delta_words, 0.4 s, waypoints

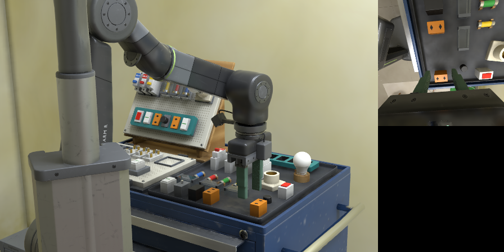R 123 489 1257, 0 100 1, 59 0 81, 50. Base. Camera 547, -1 26 96, 100 2 0

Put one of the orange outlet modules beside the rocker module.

R right 20 down 2 near 16 tipaway 0 B500501500
